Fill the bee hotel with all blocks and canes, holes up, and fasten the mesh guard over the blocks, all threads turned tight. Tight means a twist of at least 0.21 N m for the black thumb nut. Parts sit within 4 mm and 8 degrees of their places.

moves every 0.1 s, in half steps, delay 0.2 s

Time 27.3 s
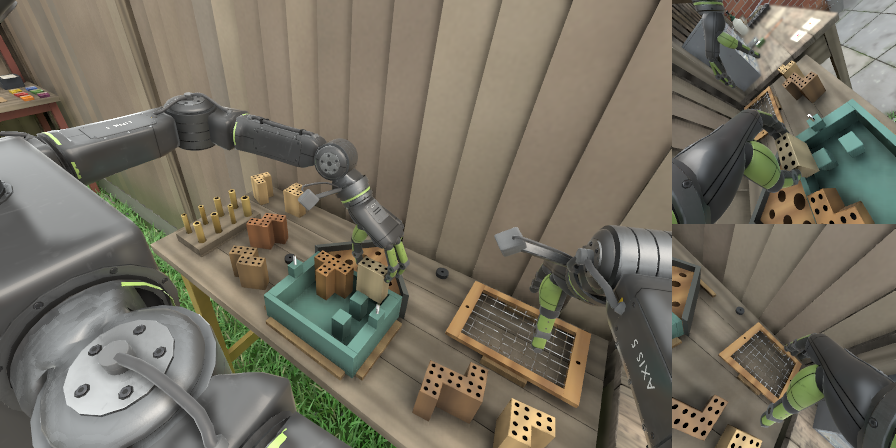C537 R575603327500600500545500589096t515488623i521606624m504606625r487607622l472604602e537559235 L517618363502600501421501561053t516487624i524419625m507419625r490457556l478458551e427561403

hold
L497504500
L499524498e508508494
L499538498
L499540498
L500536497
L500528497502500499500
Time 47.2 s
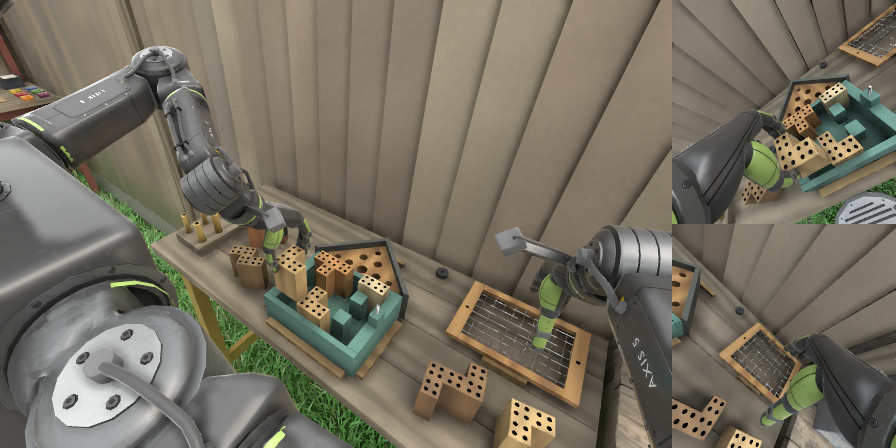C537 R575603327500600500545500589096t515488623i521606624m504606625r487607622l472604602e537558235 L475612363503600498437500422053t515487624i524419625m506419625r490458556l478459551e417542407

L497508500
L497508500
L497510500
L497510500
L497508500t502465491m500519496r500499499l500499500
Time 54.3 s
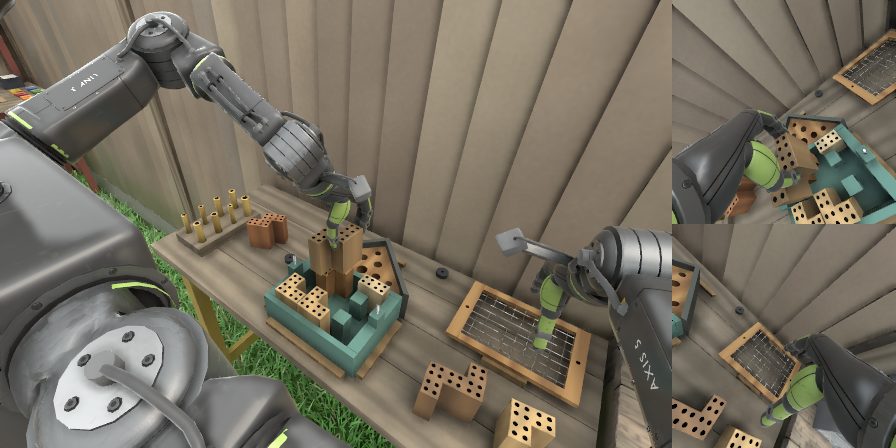C537 R576603327500600500545500589096t515488623i521606624m504606625r487607622l472604602e537558235 L505603366500600500438500422053t515487624i524419625m507419625r490457556l478458551e431532394

L496510501e505520504
L494500499500500500500e504508499
L497498500
hold
hold
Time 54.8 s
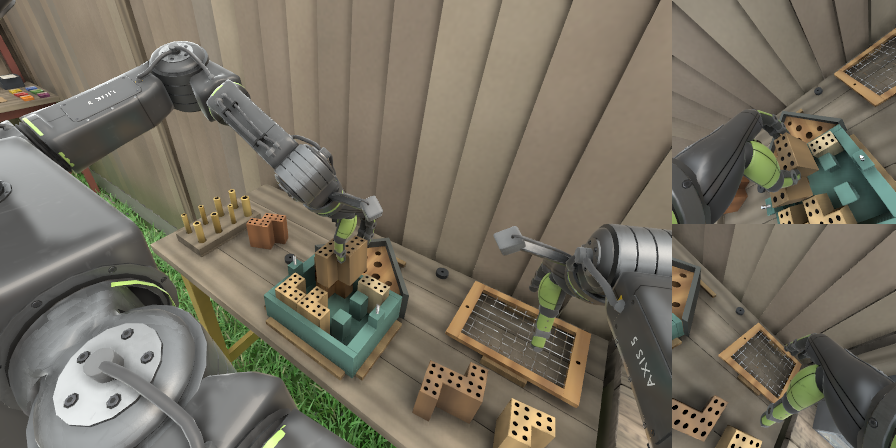C537 R575603327500600500545500589096t515488623i521606624m504606625r487607622l472604602e537558235 L506607366501600500439500421053t515487624i524419625m507419626r490457556l478458550e432538394

hold
hold
L497498500501500502500
L497500500505498506500e514510489
L499504498506498508500e517516490
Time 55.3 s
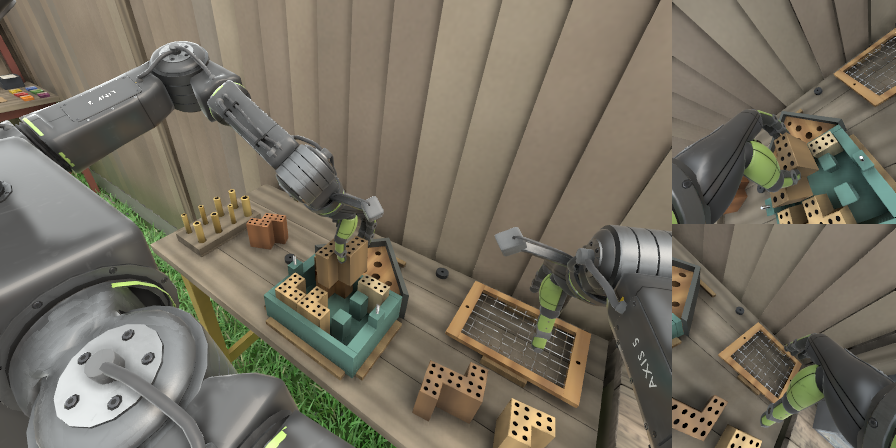C537 R575603327500600500545500589096t515488623i521606624m504606625r487607622l472604602e537558235 L506607366500600500439500421053t515487624i524419625m507419626r490457556l478458550e433538394

L499506498
L498508501
L496510501e504518502
L496508501e504520502
L497508500e502520503
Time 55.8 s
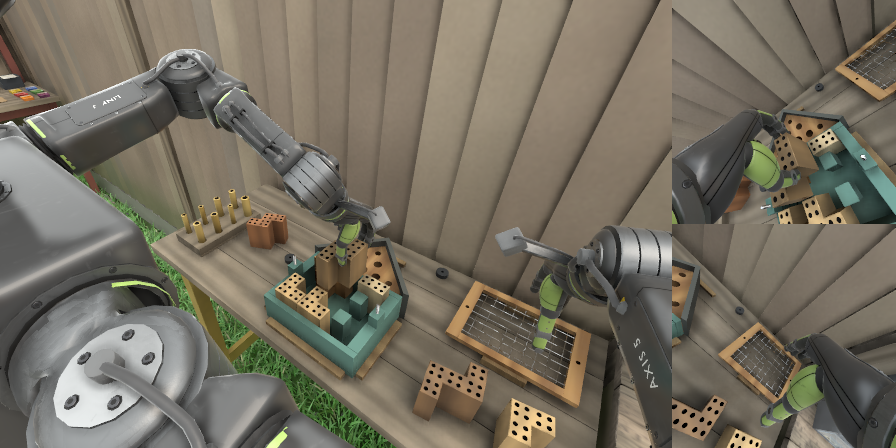C537 R575603327500600500545500589096t515488623i521606624m504606625r487607622l472604602e537558235 L506610366496600503440500420053t515487624i524419625m507419626r490457556l478458550e435542394

L497508500
L497508500
L497508500e504516499
L497508500e506518498
L496508501e504516499
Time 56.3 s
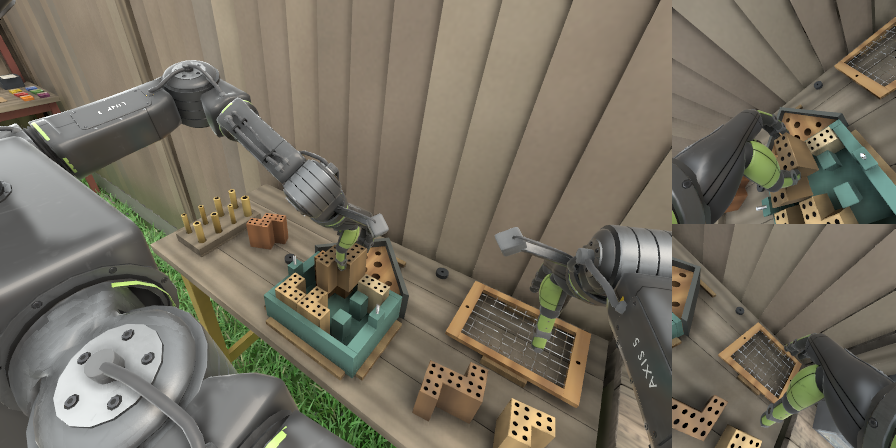C537 R575603327500600500545500589096t515488623i521606624m504606625r487607622l472604602e537558235 L506613366497600503440500420053t515487624i524419625m507419626r490457556l478458550e435546394

L496508501e504514499
L497508500e504516499
L497508500e504518499
L497508500e503520500
L497508500
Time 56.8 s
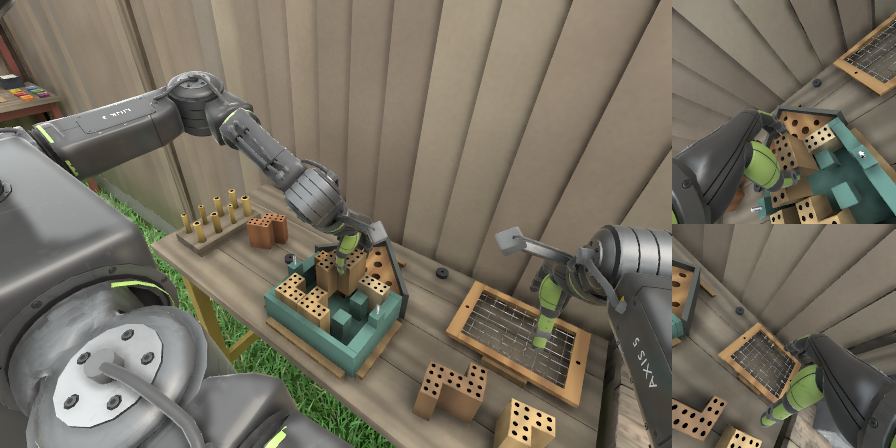C537 R575603327500600500545500589096t515488623i521606624m504606625r487607622l472604602e537558235 L506616367496600503440500420053t515487624i524419625m507419626r490457556l478458550e435550395

L497506500
hold
hold
L496516498e503528500
L497536500501500502500e504554502
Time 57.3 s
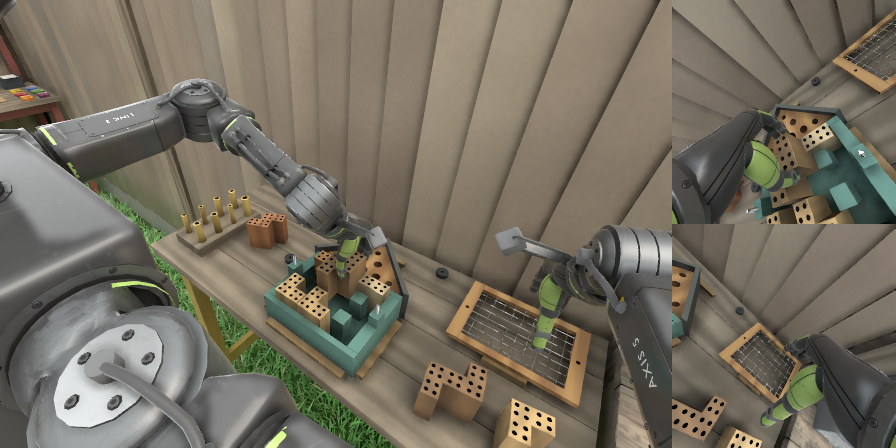C537 R575603327500600500545500589096t515488623i521606624m504606625r487607622l472604602e537558235 L506618367497600503440500420053t515487624i524419625m507419626r490457556l478458550e435552395

L496540501e503560498
L497536500e502556496
L497530500e499540498
L496522498e499530498
L497510500
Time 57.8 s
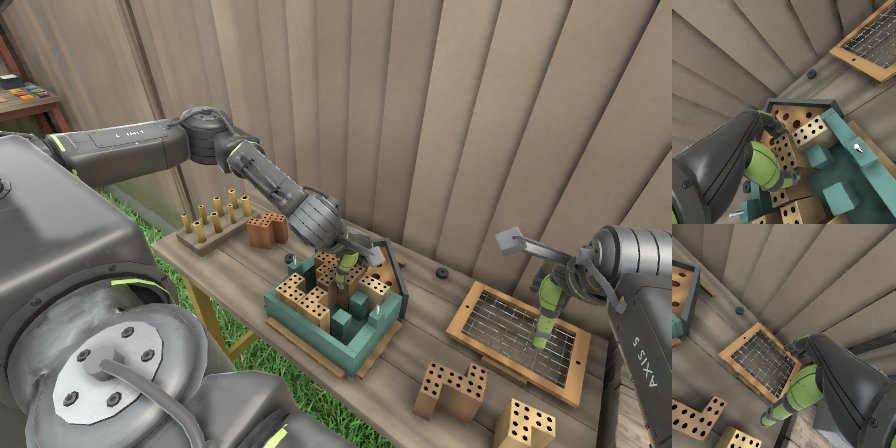C537 R575603327500600500545500589096t515488623i521606624m504606625r487607622l472604602e537558235 L506628367496600503440500420053t515487624i524419625m507419626r490457556l478458550e435566396

hold
hold
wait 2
Ri501500500r500492501l500499501
Ri502500500m501500500r500462496l502480507
Ri502500500m502500500r502437471l505448498
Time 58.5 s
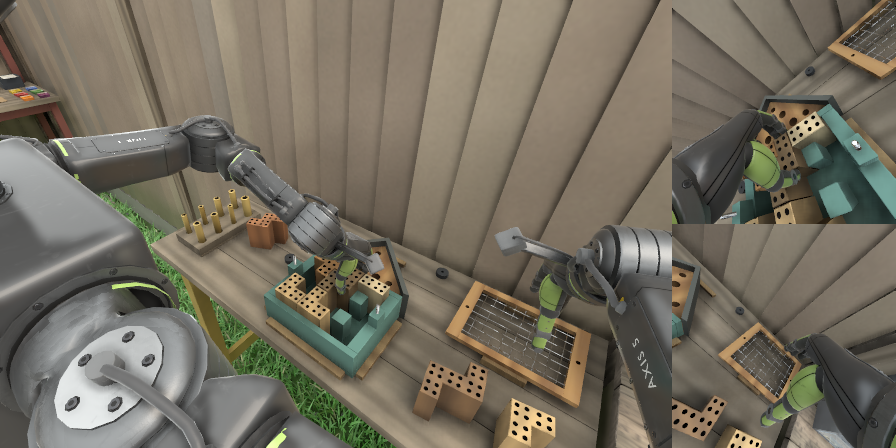C537 R575603327500600500545500589096t515488623i521606624m504606625r487605622l472604602e537558235 L506630367496600503440500420053t515487624i524419625m507419626r490457556l478458550e435568396

Rm502500500r502446450l507437471
Rr502473451l505458452
Rr501495472l502487461
Rl500500482
Rr500500497
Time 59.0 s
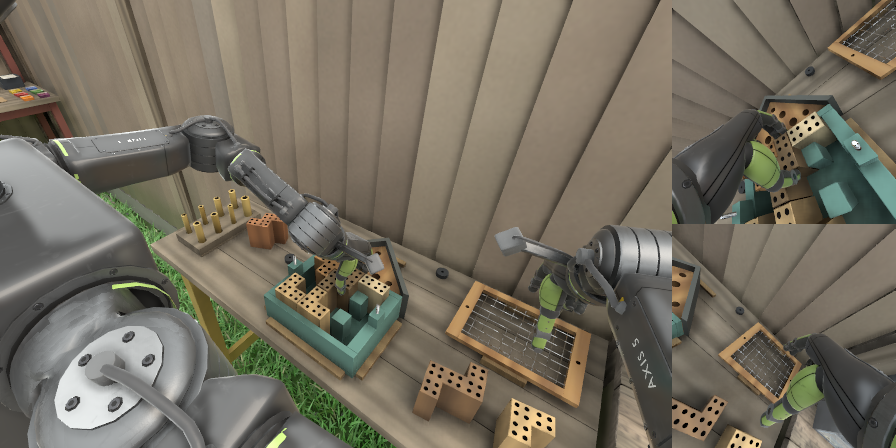C537 R575603327500600500545500589096t515488623i523606624m506606625r490540569l478538565e537558235 L506630367496600503440500420053t515487624i524419625m507419626r490457556l478458550e435568396

Rl501500498
R494498502502502503500
R490498503505504506500
R485498506506504511500 Lt504464491i497519497m500518495
R479498508508506514500
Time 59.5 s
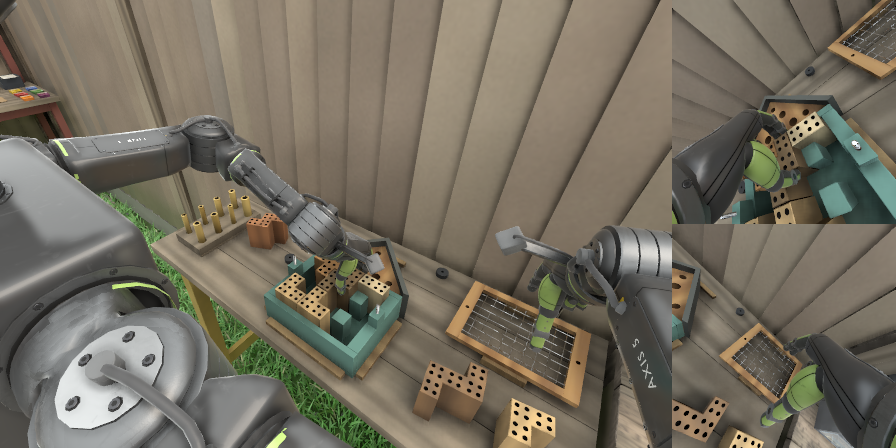C537 R575603328498600502547500589096t515488623i523606624m506606625r490540566l479539560e537558235 L506630367496600503440500420053t515487624i524419625m507419626r490457556l478458550e435568396

R476500511509510518500
R472498513511512524500
R468496517514514529500
R466494518515518534500
R463492517515520536500
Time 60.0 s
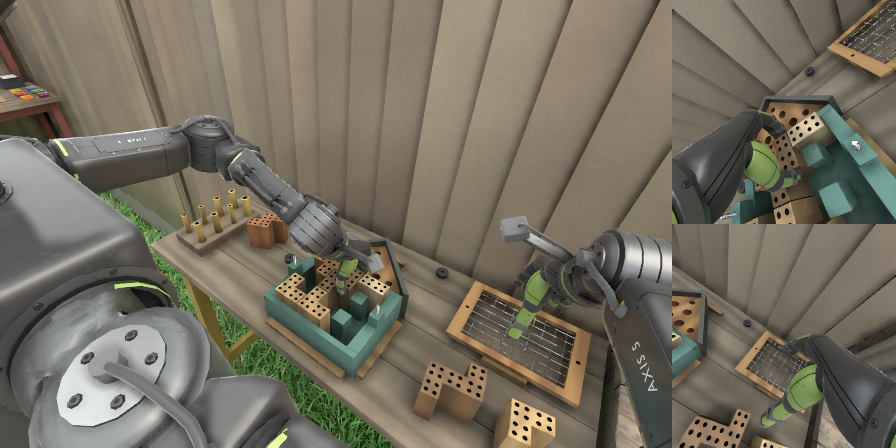C537 R568603332478597513555501584096t515488623i523606624m506606625r490540566l479539560e537559235 L506630367496600503440500420053t516487624i523419625m507419625r490457556l478458550e435568396

R460488520515522541500
R460486523517524547500
R462482523518528551500
R466476521517530557500 Lt502464491
R468470521517530560500
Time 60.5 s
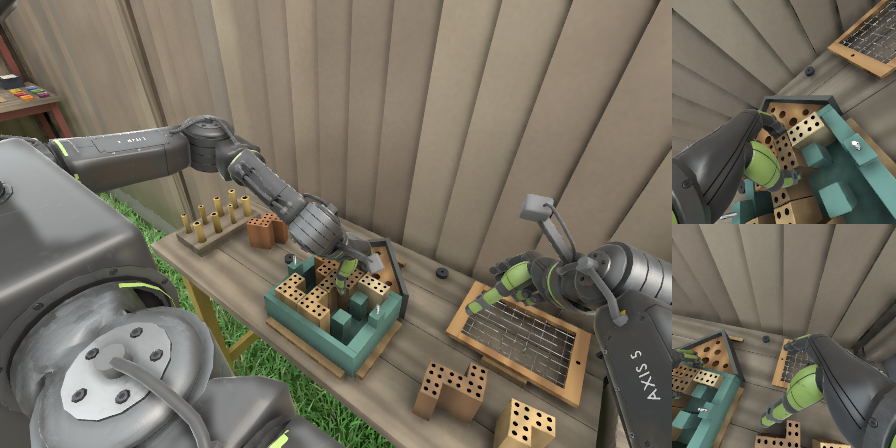C537 R556599339443573538570518570096t515488623i523606624m506606625r490540566l479539560e537560234 L506630367496600503440500420053t516487624i523419625m507419625r490457556l478458550e435568396

R472466523515532564500
R477462522513534568500e498504497
R484460519514536572500e496504495
R492458516512536576500e496502495
R501458514510536580500e496500495
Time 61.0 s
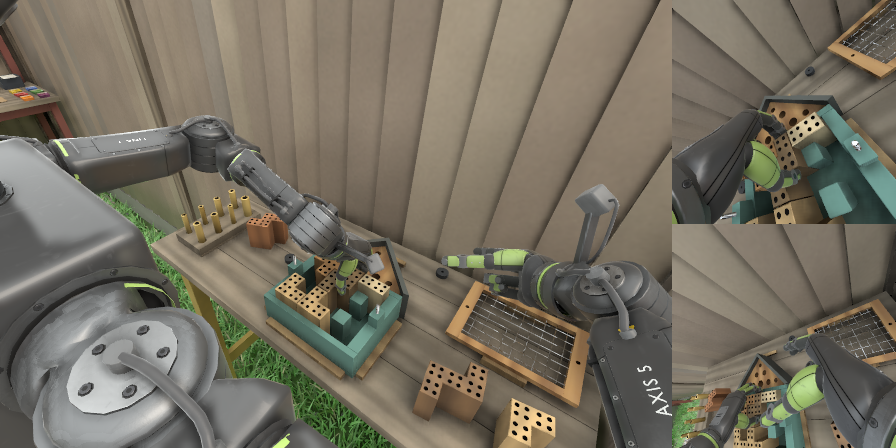C537 R550587346429521567565555552096t515488623i523606624m506606625r490540566l479539560e536560232 L506630367496600503440500420053t516487624i523419625m507419625r490457556l478458550e435568396

R510460513509536583500e496500495
R517462510509538586500e496500495
R525466506508536588500e495500494
R532470503508536591500e496500495 Lt501464491i499519497
R543460501509540596500e494500492
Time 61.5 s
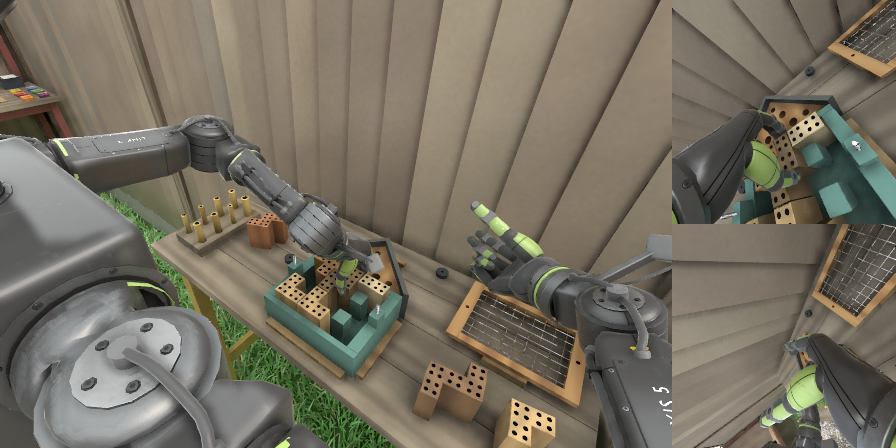C537 R556576349457470585526586544096t515488623i523606624m506606625r490540566l479539560e535560230 L506630367496600503440500420053t516487624i523419625m507419625r490457556l478458550e435568396

R552436499513548595500e492496486
R553420498516554592500e490492483
R545424494516556592500
R530444490512554593500
R518454487512554593500
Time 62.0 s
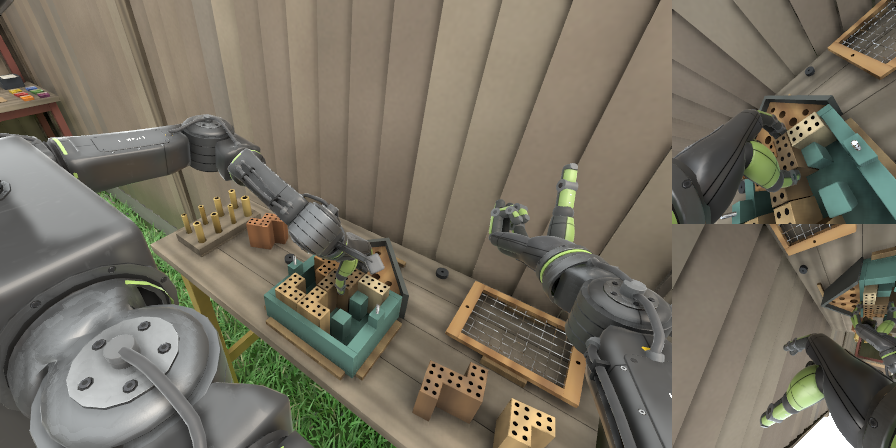C537 R572561349533452581472577557096t515488623i523606624m506606625r490540566l479539560e532559227 L506630367496600503440500420053t514487624i524419625m507419625r490457556l478458550e435568396

R506462485510562597500e484316519 Le502510499
R488478484506570598500e489392516
R462480493498576604500e494380532 Le502510503
R444490502487578617500e504370549
R440526510484574629500e520400560
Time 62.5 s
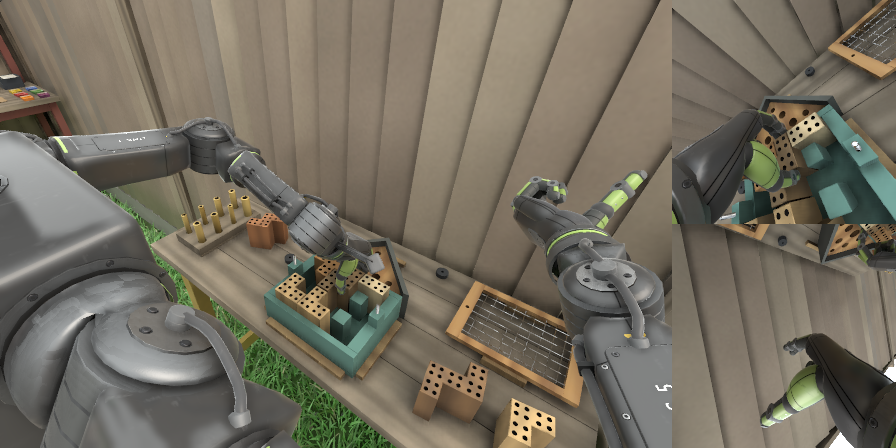C537 R580553340572464560462552576096t515488623i523606624m506606625r490540566l479539560e529551223 L506630367496600503440500420053t514487624i524420625m507419625r490457556l478458550e435569396

R446560508493566638500e531456559
R457576492503562635500e535506547 Lt504464491i498518497
R476570468514558619500e529546529
R496550451520552594500e516564505
R506528448520542567500e505558494
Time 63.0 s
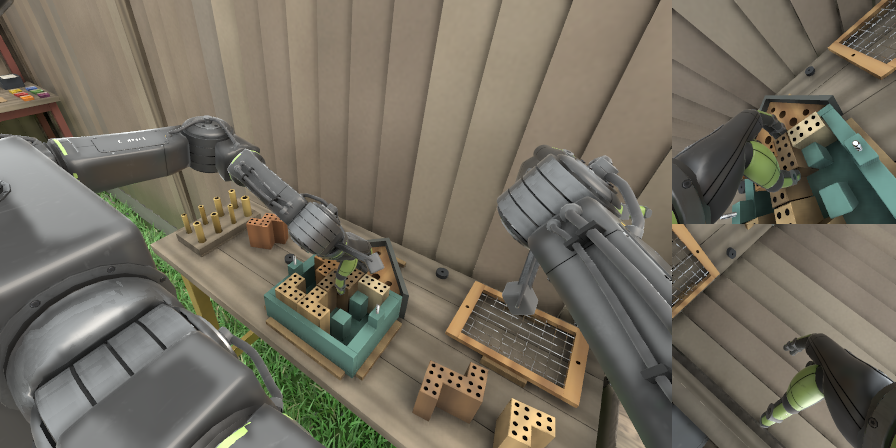C537 R577563336590540517475516596096t515488623i523606624m506606625r490540566l479539560e533546231 L506630367496600503440500420053t515487624i524420625m507419625r490457556l478458550e435568395

R502522449517538557500e500546493
R496524448515536554500
R493520450513534550500
R490520450510532547500e493534488
R487518450508530544500e490524487
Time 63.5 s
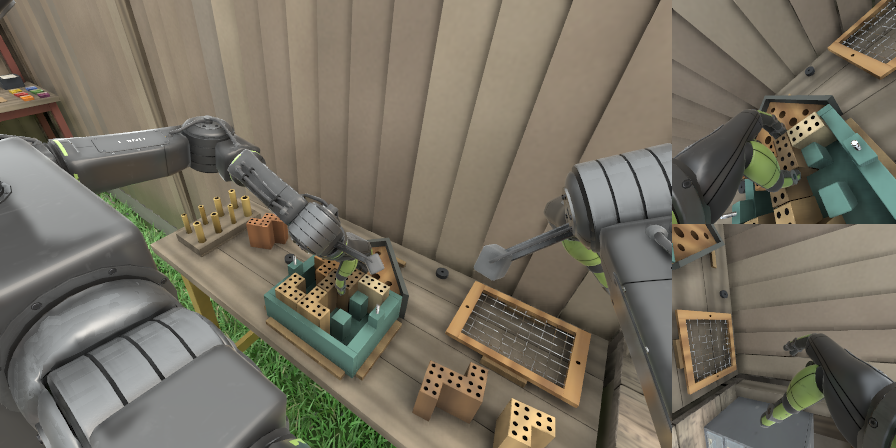C537 R577573321557582500509494599096t515488623i523606624m506606625r490540566l479539560e533561228 L506630367496600503440500420053t515487624i523419625m507419625r490457556l478458550e435568396

R485516449507526542500e488526484
R484508455507524537500e489526488
R483508458507520532500e488522487
R484506462504518529500
R484506465502516526500
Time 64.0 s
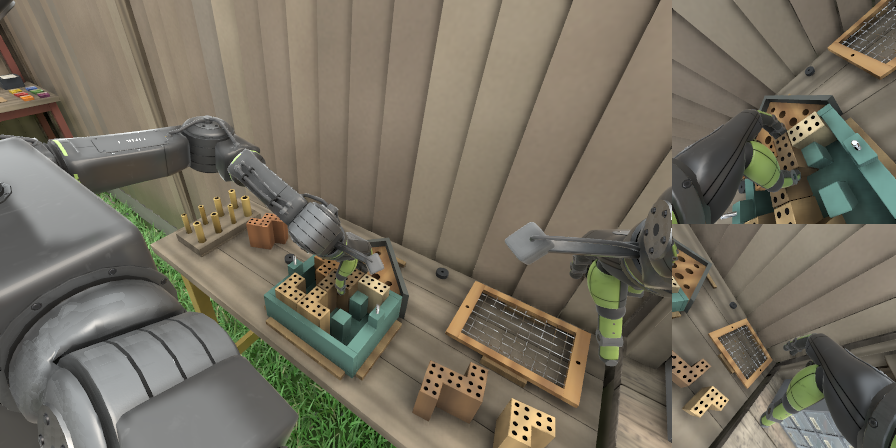C537 R572578308521598499534494594096t515488623i523606624m506606625r490540566l479539560e530568225 L506630366496600503440500420053t515487624i523419625m507419625r490457556l478458550e435568396

R486500471503512520500
R488500477502510516500e491508492
R491500482502508513500e492504493
R492500486502506509500e495504496
Re496500495
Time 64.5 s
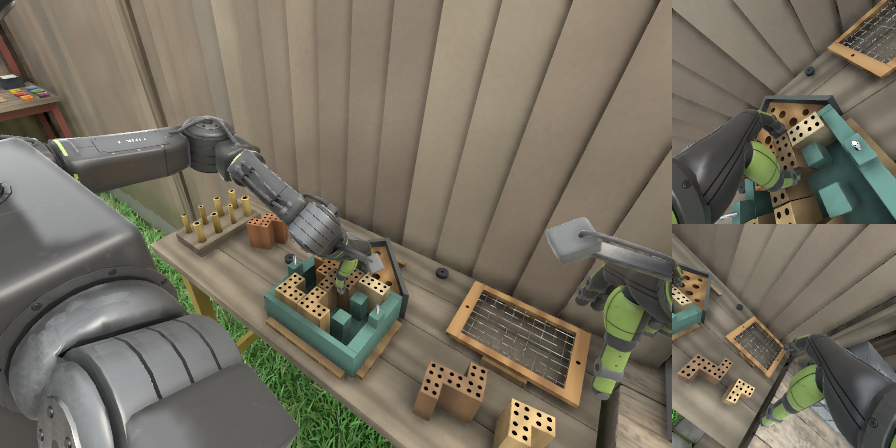C537 R568580301502600500545499589096t515488623i523606624m506606625r490540566l479539560e527572222 L506630367496600503440500420053t515487624i523419625m507419625r490457556l478458550e435568396

R495498496
hold
R497496500500500500500
hold
R497500500t500505501i500492501m500494500 L497498500t502472494i499514498m499513497
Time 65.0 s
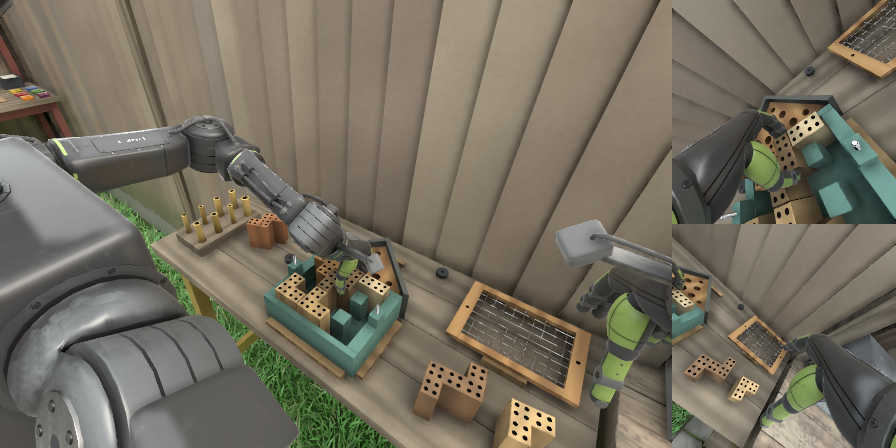C537 R568580300500600500547500588096t515488623i523606624m506606625r490540566l479539560e527572222 L506630367496600503440500420053t515487624i523419625m507419625r490457556l478458550e435568396

R497514500t500512501i500487501m500488500 L497500500t501490499i500505500m500505499
R496534501t500508501i501493501m500488500 Lt500501500i500499500m500499500e500516497
R496566498t500506500i501495500m500495500 L497498500t500503500i500497500m500497500
R496594498i500499500 L496492498t500504500i500495500m500495500e497516500
R496606498t500509501i500495500m500497500r500501499l500500499 L497478500t500510500i500490500m500490500r500502504l500502504e497514500
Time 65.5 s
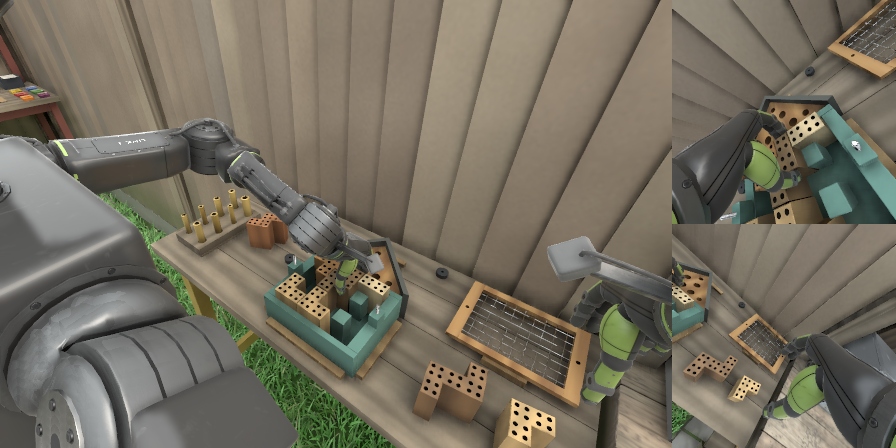C537 R568588300500600500547500588082t515498624i524595626m506594625r490540566l479539560e525576220 L506630367496600503440500420057t515490624i524418625m507417625r490457556l478458550e435570396

R496608498t500502500i500501500m500499500r500501500 L495464504500502500500t500507500i500493500m500493500r500501503l500501503e495502504
R494602499t500510501i500496501m500495500r500500499 L477444520500510500500t500503500i500498500m499498500r500502507l501502506e475478526
R494590499t500498500i500501500m500499500r500500501 L455432541499518498500t500499500r500501504l500501502e447464549
R494564499 L432440563499526498500t500498500r500500504l501502503e410464570
R494534499499500498500i500501499l500500501 L416456578499534498500r500500502l501501503e378486574
